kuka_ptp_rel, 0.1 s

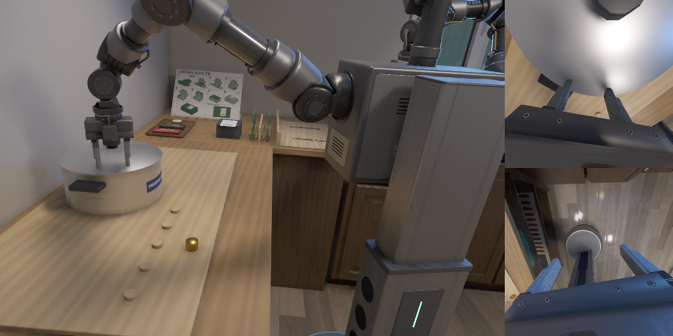R joints 139 28 -97 132 -70 42 -161, 351 -165 334, 0 1 -100, 0 -100 -1, 110. L joints 19 127 -68 97 -42 30 -85, 152 744 164, 1 0 -100, 22 -98 0, 60. Torso joints 749. Base. Camera -723 521 508, 91 -16 -37, -15 -99 7

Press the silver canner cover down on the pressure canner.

L: PTP_REL {A1 -0.94, A2 -0.50, A3 -0.10, A4 -1.41, A5 0.72, A6 0.82, A7 -2.94}
L: GRIP(60.1)
